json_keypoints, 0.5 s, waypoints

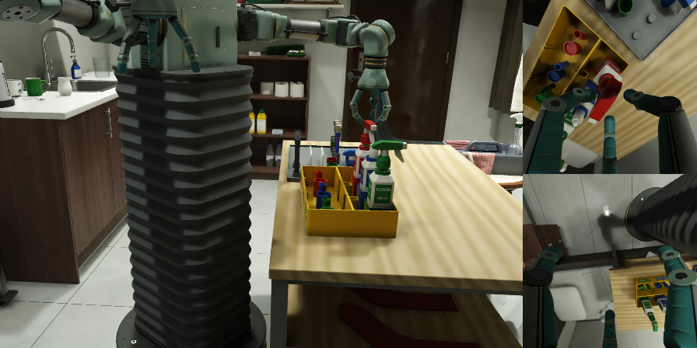R 339 -344 438, 0 0 -100, 0 100 0, 142, tips 0 -82 147, 71 41 147, -71 41 147. L 478 324 249, 0 0 -100, -32 95 0, 46, tips 0 31 146, 27 -16 146, -27 -16 146. Base. Camera 1130 -933 525, -62 72 -31, 75 66 1
{"right": {"points": [338.9, -344.4, 557.9, 338.8, -425.4, 437.8, 338.8, -263.3, 437.9], "thumb": [0.0, -81.8, 146.7], "index": [70.7, 40.8, 146.7], "middle": [-70.7, 40.8, 146.7]}, "left": {"points": [478.2, 324.2, 369.3, 467.5, 355.8, 249.4, 489.0, 293.1, 249.3], "thumb": [0.0, 31.2, 146.2], "index": [26.7, -15.8, 146.2], "middle": [-26.8, -15.9, 146.4]}, "base": [0.0, 0.0, 0.000]}

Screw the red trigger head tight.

{"right": {"points": [338.8, -344.3, 557.8, 338.9, -425.4, 437.8, 338.8, -263.3, 437.8]}, "left": {"points": [477.6, 324.7, 356.2, 474.6, 334.3, 236.2, 481.0, 315.4, 236.2], "thumb": [0.0, 1.3, 135.1], "index": [-8.0, 4.6, 129.2], "middle": [8.0, 4.9, 129.1]}, "base": [0.0, 0.1, 0.000]}
